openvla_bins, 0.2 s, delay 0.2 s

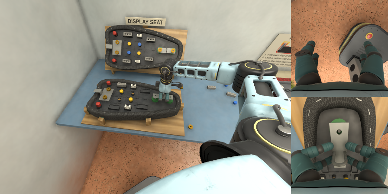R 107 2 724, 0 64 77, -13 76 -64, 22, tips 19 -19 108, 19 19 108, -19 19 108, -19 -19 108. L -285 790 601, 0 64 77, 54 -64 54, 112, tips 19 66 131, 19 -66 131, -19 -66 131, -19 66 131. Base. Head -29 50. Camera 1453, 0 -64 -77

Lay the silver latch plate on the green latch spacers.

128 130 131 128 128 128 16 128 128 128 128 128 128 128 128 128 128 128 128 128 128 128 128 128 128 255 128 128 128 128 128 128 128 128 128 128 128 128 128 128 128 128 128
